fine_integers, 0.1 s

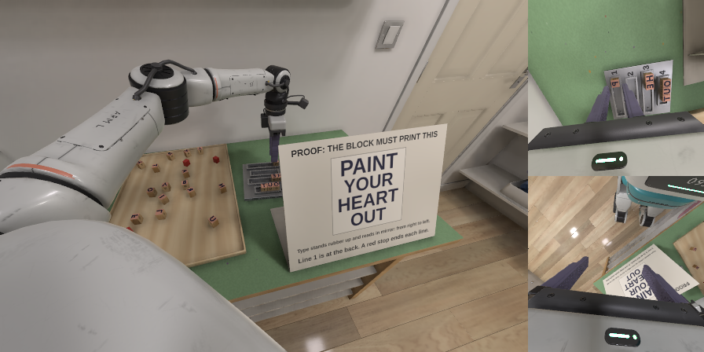R 343 -147 377, 0 0 -100, 0 100 0, 128. L 614 321 66, 1 0 -100, -77 -64 -1, 31. Base. Head 34 43. Camera 139 46 464, 61 41 -68, 56 -83 0
34300,-14677,37728,3,-31415,-10,12800,61351,32108,6631,-28405,13311,-123,3072,0,0,0,5907,7426

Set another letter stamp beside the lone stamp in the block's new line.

34274,-14636,37743,4,-31418,-2,12800,58820,34988,7531,-27478,15143,-127,3072,-2,5,0,5879,7420
